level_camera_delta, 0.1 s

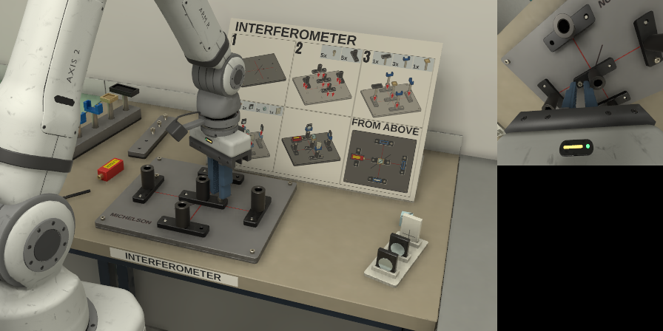R -42 622 992, 0 100 0, -69 0 72, 14. Base. Camera 670, 1 50 87, 100 -1 0

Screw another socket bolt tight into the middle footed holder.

R500500500500436500500
